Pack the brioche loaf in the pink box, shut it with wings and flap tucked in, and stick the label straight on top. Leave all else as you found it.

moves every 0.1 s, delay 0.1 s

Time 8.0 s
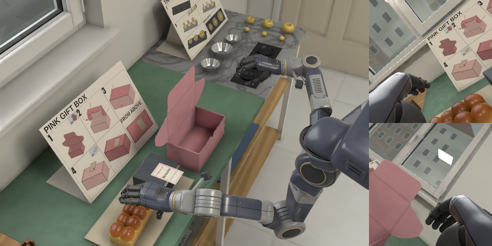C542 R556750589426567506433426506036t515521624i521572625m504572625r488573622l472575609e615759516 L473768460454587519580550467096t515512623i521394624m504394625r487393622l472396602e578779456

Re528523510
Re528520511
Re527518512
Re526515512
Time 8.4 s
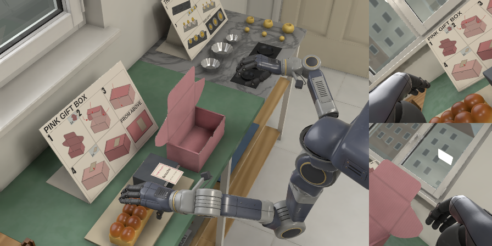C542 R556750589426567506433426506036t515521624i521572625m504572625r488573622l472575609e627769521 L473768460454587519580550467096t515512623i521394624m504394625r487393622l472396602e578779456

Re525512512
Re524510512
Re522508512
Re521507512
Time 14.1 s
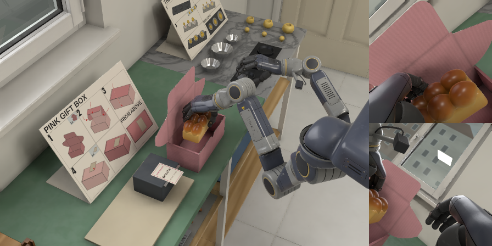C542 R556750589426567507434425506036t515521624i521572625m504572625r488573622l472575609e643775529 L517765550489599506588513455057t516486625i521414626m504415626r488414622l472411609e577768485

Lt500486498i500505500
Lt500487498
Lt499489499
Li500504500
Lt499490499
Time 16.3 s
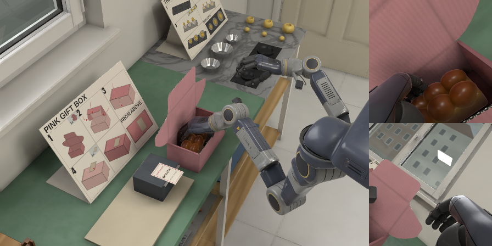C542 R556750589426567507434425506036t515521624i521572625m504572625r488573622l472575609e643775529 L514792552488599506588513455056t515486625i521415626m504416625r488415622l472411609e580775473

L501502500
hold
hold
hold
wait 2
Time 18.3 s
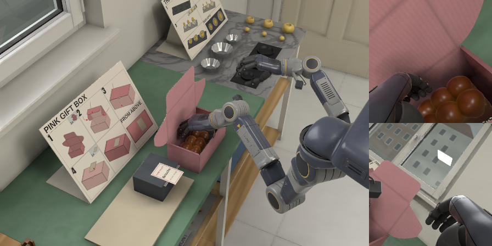C542 R556750589426567507434425506036t515521624i521572625m504572625r488573622l472575609e643774529 L514785552488599507588514455075t515496624i521405626m504408625r488407622l472407608e579773476

L504462498t500503500i500502500m500500501
L507461496m500498500e499490519
L508466495i500498499
L507475495
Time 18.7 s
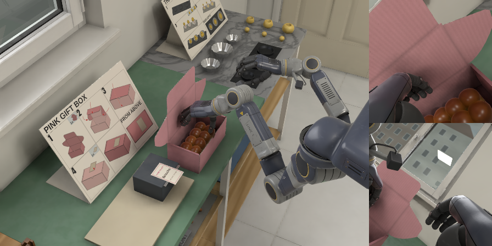C542 R556750589426567507434425506036t515521624i521572625m504572625r488573622l472575609e643775529 L517768550488599507588514455076t515498625i521408625m504408625r488407622l472406608e578770483

L505487497
hold
hold
L500499499
R499499500499500499500 L500498498t500496500i500505500m500504500r500504500l500504501
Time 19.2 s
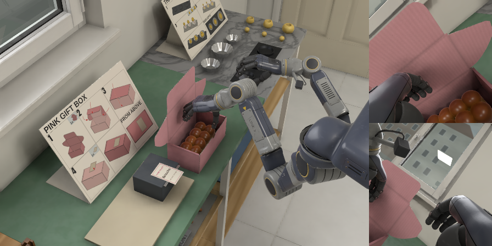C542 R556750589426567507434425506036t515521624i521572625m504572625r488573622l472575609e643775529 L517766550488599506588513455076t515499625i521408625m504407625r488407622l472406608e578769484

R494496503496502497500 L496492489504500498500t500488500i500513500m500512500r500512500l500512502
R487493506492504494500 L492485478508499497500i500513500m500512500r500512500l500512501
R479489509489506492500 L488479467511499496500t500489500i500512500m500512500r500512500l500512500
R474487512487507490500 L485475460514499495500t500490500i500505500m500510500r500510500l500504500
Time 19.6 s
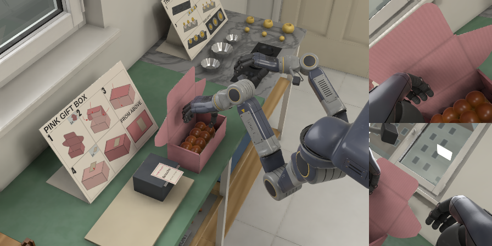C542 R552749591430572504429431515036t515521624i521572625m504572625r488573622l472575609e637771534 L515761544491599514589514456053t515488625i521420625m504419625r488418622l472419609e577770482

R473487513486507489500 L482474458515500494500t500492500i500505500m500505500r500505500l500504500
R474488512485507489500 L479476458516500494500t500497500i500504500m500503500r500504500
R475491511485507489500 L474479460517499494500i500501500
R474494511487507490500 L469484462518499494500t500494499i500503500m500503500
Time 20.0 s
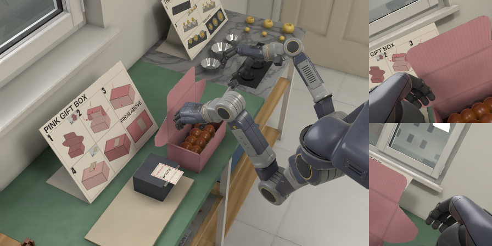C542 R540744597443582493422449536036t515521624i521572625m504572625r488573622l472575609e625759543 L507750527499593537590517461038t515480625i521427625m504427625r488426622l472425609e571770480

R471499511488506490500 L464489465518499493500t500496499i500502500m500501500
R470504510488506491500 L460495469518499493500t500491498i500505499m500502499
R476507508490505493500 L456501475518499494500t500502500i500499500m500499500
R483507505494504495500 L457506481516499495500
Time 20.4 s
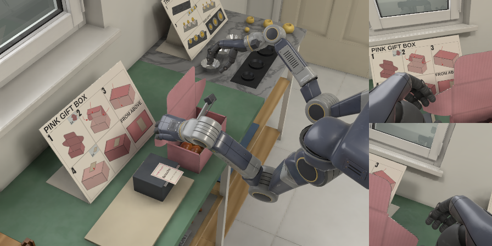C542 R528745601455587481420470551036t515521624i521572625m504572625r488573622l472575609e616746549 L490746514507579561593517466029t515473623i521431625m504429625r488427622l472425609e561767479

R492503502497502498500 L465508490511499496500
L476508497507499498500
L489505500
hold
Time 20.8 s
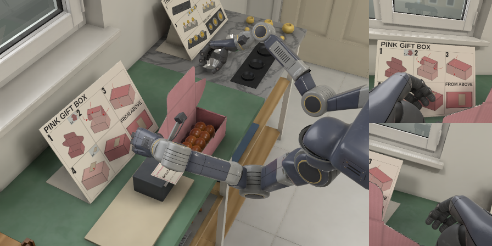C542 R524746602457588478420475555036t515521624i521572625m504572625r488573622l472575609e615744549 L476750510511568572594517470035t515478624i521428625m504428625r488427622l472425609e556765479

hold
hold
L501500500
hold
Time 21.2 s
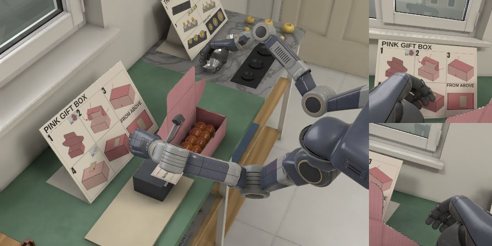C542 R524746602457588478420474555036t515521624i521572625m504572625r488573622l472575609e615744549 L476750510510568572594518470035t515478624i521428625m504428625r488427622l472425609e556765479

R501502499t500504500i500495500m500495500r500495500l500495500 L502501502t500496500i500504500m500505500r500505500l500505500
R499507497500500499500 L504504505500500499500
R498512495t500504500i500494500m500495500r500495500l500495500 L506509509i500504500m500505500r500506500l500505500e509503503
R497516493t500504500i500494500m500495500r500495500l500495500 L508513512t500497500i500504500m500505500r500506500l501505500
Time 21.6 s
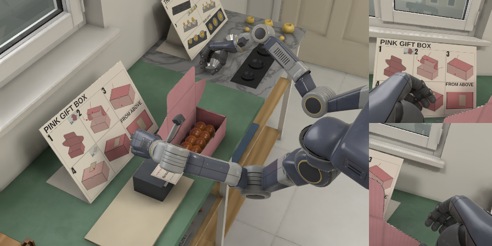C542 R524750601458588478420475555027t515525624i521567626m504567625r488568622l472570609e615745549 L477752512511568572594517470027t515474624i521432625m504433625r488433622l472430609e558766479

R497519492499500499500i500494500m500495500r500495500l500495500 L509514513499500499500i500504500m500505500r500506500l501505500
R497519492t500504500i500494500m500495500r500495500l500495500 L508514513t500497500i500504500m500505500r500506500l500505500
R497516493t500504500i500494500m500495500r500495500l500495500 L507512512t500497500i500505500m500505500r500506500l500505500
R498513495t500504500i500494500m500495500r500495500l500495500 L506509509t500497500i500505500m500505500r500506500l500505500
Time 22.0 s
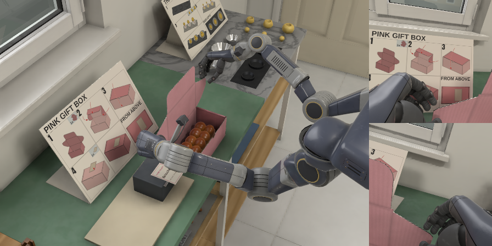C542 R522758598459588477420477555016t515529624i521559626m504561625r488561622l472564609e616748546 L480759518512569572594515470018t515471624i521437625m504439625r488441622l472436609e564769479

R499508497t500504500i500494500m500495500r500494500l500495500 L505506506t500497500i500505500m500505500r500506500l500505500
R500502498500500500500t500504500i500493500m500495500r500494500l500495500 Lt499496500i500505500m500505500r500506500l500505500
Rt500504500m500495500r500494500l500495500 Li500505500m500505500l500506500
Rt500504500i500496499m500495500r500495500l500495500 Lt500496500i500505500m500505500l500506500
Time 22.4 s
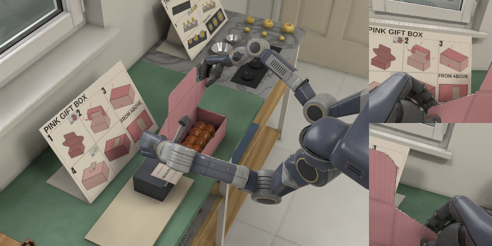C542 R521760597459588477420477555004t515534624i521552626m504554625r488554622l472557609e616749545 L481760520512569572594515470008t515467624i521443625m504445626r488448622l472443609e566770478

Rt500504500m500496500l501496500 Lt500496500i500505500m500505500
Rt500505500 Lt500496501i500505500
Rt500503499i500496499m500500499r500496500l500495500 Lt500496501r500501500
Rt500506498i499493498m500498499 L501499500t500498499i500502499r500504500l500503500
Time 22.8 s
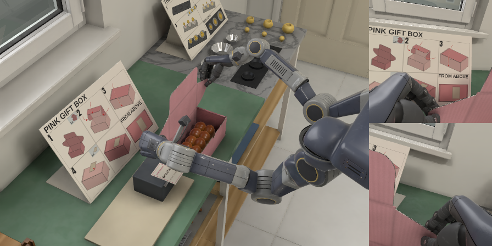C542 R521760597459588477420477555000t515537625i521551626m504552626r487550622l472552609e616749545 L481760520512569572594515470000t515464625i521449626m504449626r488449622l472447609e566770478

Rt501510496i499491497m500497498 Lt501494497i499503498m500503498r500504500l500504500
Lt501490496i499505498m500504498
Rt501512496m500497499 Lt501489496m500504498
L502499500i500505498m500504498
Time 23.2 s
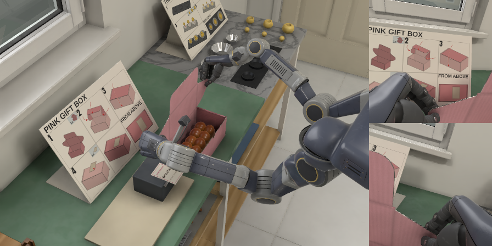C542 R521760597459588477420477555000t515537624i521549625m504550625r487548622l472549609e616749545 L481760520512569572594515470000t515463624i521450625m504449626r488453622l472451609e565769478

Lm500505498
Li500505498
hold
R501499500500500500500
R502499499 L502499499500499499500
R505499497499505498500 L506499498499495499500
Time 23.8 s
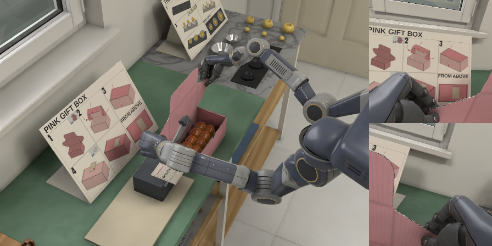C542 R521760597459588477420477555000t515537624i521549625m504550625r487548622l472549609e616749545 L481760520512569572594515470000t515462624i521450625m503450626r488453622l472451609e566770478

R509498494498510496500 L512499497499490499500
R512498490496514494500 L517499496499486499500
R513498487495517493500 L521498496499483498500
R511499485494519493500 L522498499498482498500
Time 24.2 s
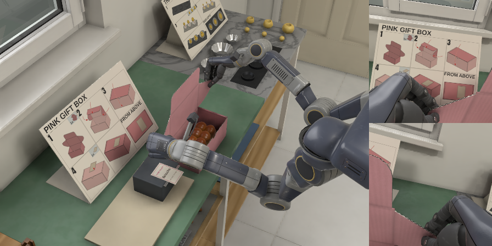C542 R526760594462591480431487571000t515537624i521549625m504550625r487548622l472549609e616753541 L487760518499570571599512490000t515462624i521450625m503450626r488453622l472451609e576774474

R509499483494519493500 L522499501498482498500
R508499482493519494500 L522499504499482498500
R506499482492519494500 L521499506499482498500
R504499482492519494500r500498499 L521499509498482497500
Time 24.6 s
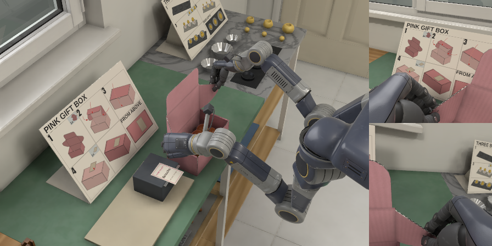C542 R529760586466592481457502590000t515537624i521550625m504550625r487547622l472549609e615754535 L496760519479572566597509521000t516463624i522448626m504452625r488453622l472451609e587777467

R502499481492518495500 L520499511498482497500i499508497m501501499
R501499481492518496500 L518499512498482497500
R500499481491519497500 L518500513499482497500
R499501480492519500500 L518501514500481498500t498489496i499508497e514493516
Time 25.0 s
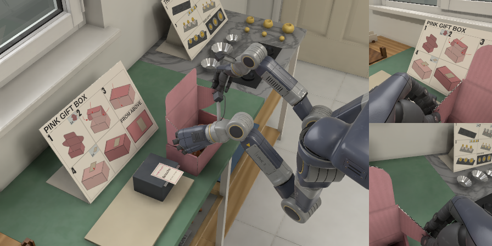C542 R530760580465592480481514597000t516537624i521550626m504549625r487546621l472549609e611751530 L502760523467574559590506544000t517463624i521447626m505452624r488453622l472451609e591776470

R500504480493518503500 L518504514502482501500
R504507481497514509500 L519509511505486506500
R507512483501509515500 L519514507508490512500t497490497m500501500
R509515487505504518500 L516517501509496516500
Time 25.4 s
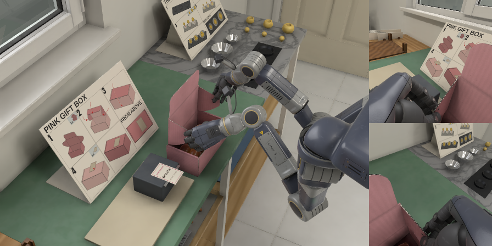C542 R531762573449585485501517598000t516536625i521551626m504548624r487546621l472549609e615758523 L508763527447565554576509564000t517463624i521446626m505453624r488453622l472451609e595777465

R511517492508499518500 L513519497509501518500
R511519494510496517500 L509520495508504518500
R510519496511495517500 L507520496507506518500
R508517497509495513500 L506518497505506514500t495489496i499509497
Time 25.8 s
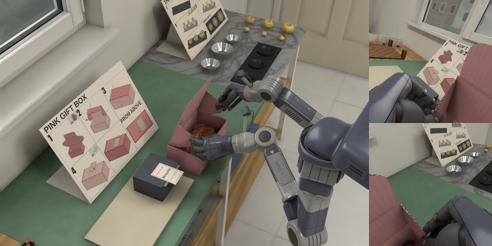C542 R534768571428569495495502600000t518535625i521551626m504548624r487546621l472549609e634772518 L511769525433540563574522564000t518463624i521446626m505453624r488453622l472451609e588780440

R506515498506496509500 L504516498503505510500
R503511499t495512496 L502511500501503505500
Lm500502498l492498501
L500504502500501500500l487497502
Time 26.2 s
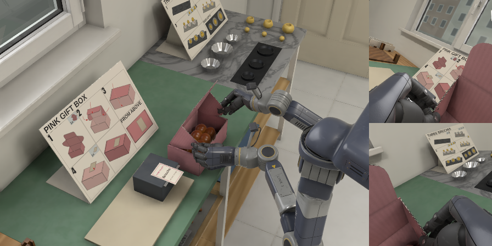C542 R535771571423563497493496600000t519536625i521551626m504548624r487546621l472549609e641776516 L513772524433532567574528562000t516463624i521445627m504452624r488452622l480452608e585780433

Ll486497502
Lt497489496l485496502
Rt496510497i499493498
Rt499503499i500498499
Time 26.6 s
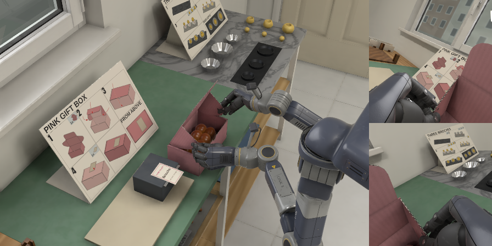C542 R535771571423563497493496600000t519535625i521551626m504548624r487546621l472549609e641776516 L513772524433532567574528561000t516463624i521445627m504452624r487452622l479451608e585780433

Rt500499500i500501500m500501500r500501500l500501500
R501503500t500498500i500503501m500503500r500503500l500503500
Rt499498500i500505501m500504500r500504500l500504500
R501502499t499497499i500506500m500505500r500505500l500505500
R502499499t498489499i500517499m500513500r500516500l499515500
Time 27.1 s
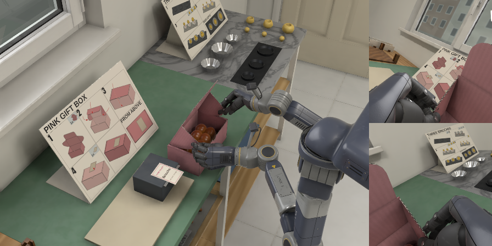C542 R536771571423564496492496600005t519532625i521553626m504551624r487549621l472552609e641776516 L513772524433532567574528561000t516463624i521445627m504452624r487452622l479451608e585780433

R506494497t497482500i501530498m500518501r499527501l500522500
R511490495t497481500i500526497m500520501r500527501l501524500
R515485493501499500500t498489500i500514499m500517501l501514500
R515480495504497499500t499497499i499502500m500511500l501509499
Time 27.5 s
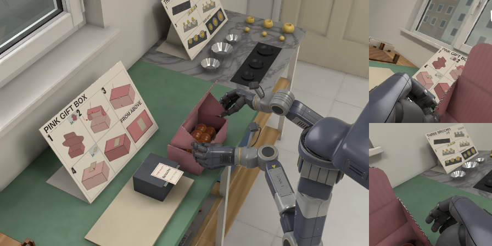C542 R539768569423564496492496600049t516513625i521581625m504572625r487578622l472578610e644777516 L513771524433532567574528562000t516463624i521445627m504452624r487452622l479451608e585780433

R510474506514488496500t499501500m500506500
R503470516524479493500i500499500
R498468521528475492500
R494468520529475492500
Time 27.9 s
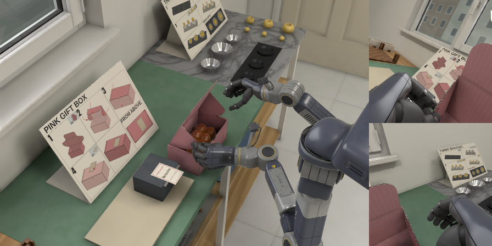C542 R542755574430571497464469588053t515513624i521581625m504581625r487581622l473584609e642775521 L513771524433532567574528562000t516463624i521445627m504452624r487452622l479451608e585780433

R486465515530475492500
R477461510529475492500
R467460504528476492500
R461461497526478493500
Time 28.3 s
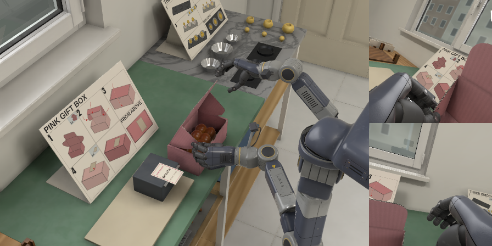C542 R535741579438578504436446554053t515513624i521581625m504581625r487581622l473584609e631767536 L513771524433532567574528562000t516463624i521445627m504452624r487452622l479451608e585780433

R461467485522482494500
R464474474516487495500
R469485460509493496500 Lt498490497m500502500
R475494452
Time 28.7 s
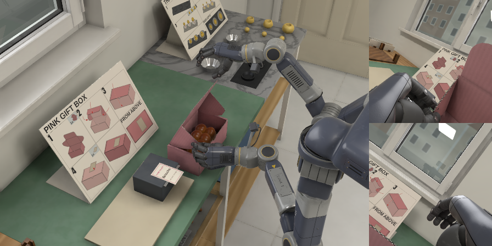C542 R518728572443581513421442520053t515513624i521581625m504581625r487581622l473584609e619755541 L513771524433532567574528562000t516463624i521445627m504452624r487452622l479451608e585780433

R478498449500500499500
R479498450499501499500
R483501454499501498500
R489505459499500496500
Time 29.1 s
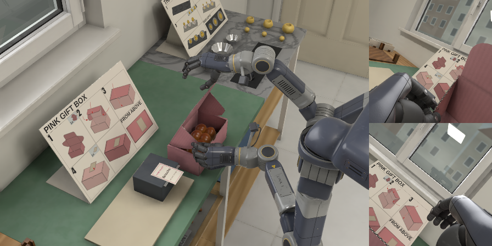C542 R509728550446583513420444520053t515513624i521581625m504581625r487581622l473584609e613753533 L513771524433532567574528561000t517463624i521445627m504453624r487452622l479450608e585780433

R499509471498500493500
R507513483498500491500
R509517491498500490500
R508519494497500489500t501499500
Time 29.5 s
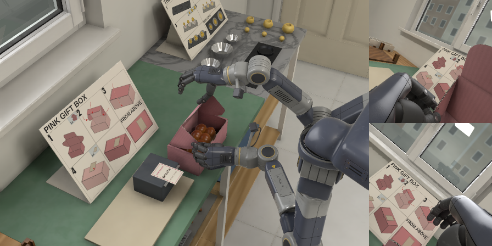C542 R509732538455589511414454521052t514514624i521581625m504581625r487581622l473584609e611752529 L513772524433532567574528561000t517463624i521446627m504453624r487452622l479450608e585780433

R506520496497500488500t501497500
R504521497497500489500
R502522499497500490500t501496500
R500522500497500490500
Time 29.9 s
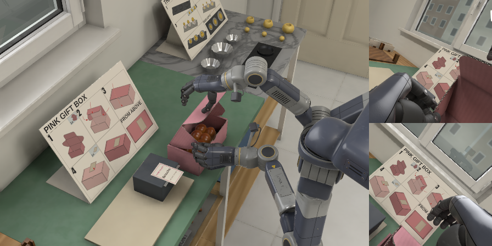C542 R511742536471595507407470523052t515514624i521581625m504581625r487581622l473584609e610751529 L513772524433532567574528561000t517463624i521446627m504453624r487452622l479450608e585780433

R498522501498500490500t501497500
R497521501498500490500
R496520502498500491500
R495519503498500491500
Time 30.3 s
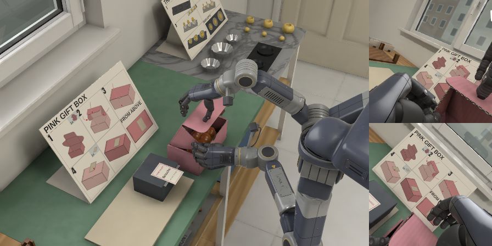C542 R511751537486599504404486524054t515512624i521581625m504581625r487581622l473584609e607747529 L513772524433532567574528561000t517463624i521446627m504453624r487452622l479450608e585780433

R494518503497500492500t500499500
R493515503498500493500
R494512503499500494500t500501500
R496509503499500496500
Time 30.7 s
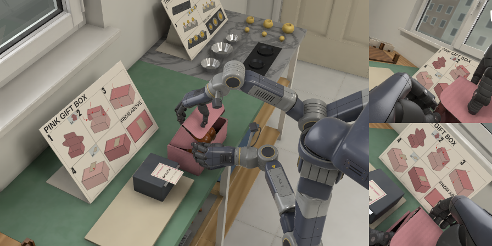C542 R508758538499600500403499524055t516511624i521581625m504581625r487581622l473584609e604741529 L513772524433532567574528561000t517463624i521446627m504453624r487452622l479450608e585780433

hold
R500501501500500500500
Rt499502500
Rt499502501i500499501
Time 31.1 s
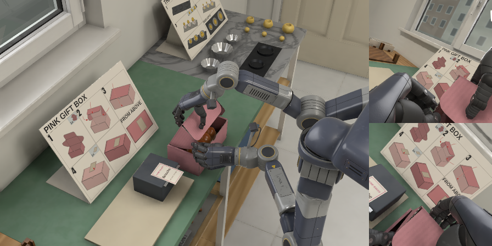C542 R508760538502600500403502524055t515511625i521581626m504581625r487581622l473584609e603740529 L513772524433532567574528561000t517463624i521446627m504453624r487452622l479450608e585780433

Rt499503501 Lt499491497i500508497m500501499l490499501
L500502501t499497499i500503499l497500501
Rt499502500r500498500l500497500 L501500501t500501500i500499500m500499500r500499500l500499500
Rt500506499i500497499m500499500r500495500l500494500 L501499501500500500500t500502500i500498500m500497500r500497500l500498500
Rt500508499i500496499m500498500 L502498500t500503500i500497500m500496501r500496500l499496500
Lt500504500i500496500m500495501r500495500
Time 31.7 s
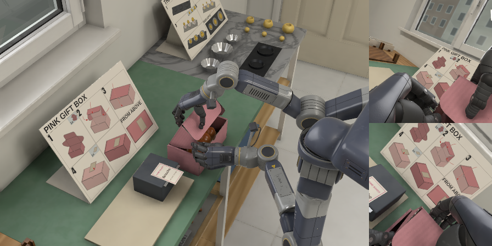C542 R507760538502600500403502524054t515512625i521580626m504580625r487578622l473579609e603740529 L513771524433532567574527561003t517465625i521443627m504451624r487449622l479450608e585780433

L503497498t499511500i499487499m500484501r500485500l496481501
L507497495t498513500i500484499m500486500r500481500l496479501
R501501500t500504500i500498500 L512497490t498508500i500490499m500486500r500487499l496484500
Rt500503500m500501500 L516495485i500497499m500492500r500493499
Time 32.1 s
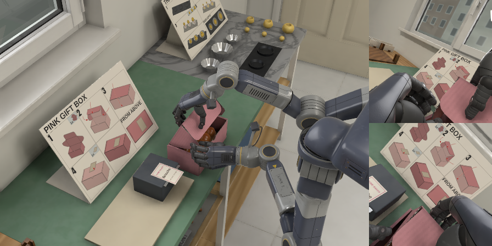C542 R507760538502600500403502524053t516512624i521581625m504579625r487576622l473578609e603740529 L515770523433532567574527561029t516477625i521429626m504436625r487432622l474430609e583779430

Rt499502500i500499500 L517494481498500499500i500501500
L511493472489504498500m500498500
R501501500500500501500t499502500m500501500 L502492463479507497500t500499500e478482456
R503502499502500503500t499501500 L494495462474509498500
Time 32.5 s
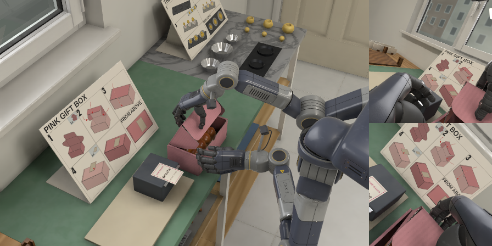C542 R507760538502600499403502524054t515511624i521581625m504580625r487576622l473578609e603740529 L520768512436541565577532555034t515478625i521429626m504430625r487428622l473427609e576774415

R506504498503500507500t500501500i500499500 L490499468473510501500
R508506497505500510500t500503500 L490503477474510506500
R510508497506501512500t500505500m500499500 L492506485475511511500e482475472
R510509496506501513500t500506500i500498500 L491508489475512514500e479474475
